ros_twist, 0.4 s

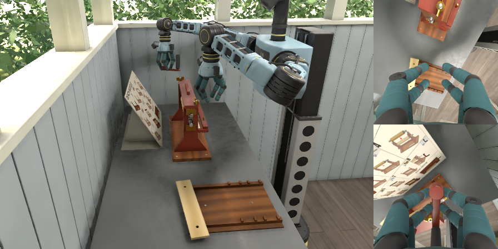R 539 -284 290, 0 16 -99, -63 -77 -13, 17, tips 18 -15 130, 19 18 130, -19 14 130, -19 -13 130. L 385 258 322, 0 0 -100, -94 -35 0, 24, tips 19 20 131, 19 -21 131, -19 -20 131, -19 20 131. Base. Camera 552 1272 705, -7 -90 -44, -100 8 0

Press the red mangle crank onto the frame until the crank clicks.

right_twist: {linear: {x: -0.042, y: -0.002, z: -0.015}, angular: {x: 0.37, y: 0.32, z: -1.08}}
right_gripper: {position: 0.002}
right_thumb: {thumb_x: 0.000, thumb_y: 0.000, thumb_z: 0.000}
right_index: {index_x: 0.000, index_y: 0.000, index_z: 0.000}
right_middle: {middle_x: 0.000, middle_y: 0.000, middle_z: 0.000}
right_ring: {ring_x: 0.000, ring_y: 0.000, ring_z: 0.000}
left_twist: {linear: {x: 0.000, y: 0.000, z: 0.000}, angular: {x: 0.00, y: 0.00, z: 0.00}}
left_gripper: {position: 0.024}
left_thumb: {thumb_x: 0.000, thumb_y: 0.000, thumb_z: 0.000}
left_index: {index_x: 0.000, index_y: 0.000, index_z: 0.000}
left_middle: {middle_x: 0.000, middle_y: 0.000, middle_z: 0.000}
left_ring: {ring_x: 0.000, ring_y: 0.000, ring_z: 0.000}
cmd_vel: {linear: {x: 0.000, y: 0.000}, angular: {z: 0.000}}
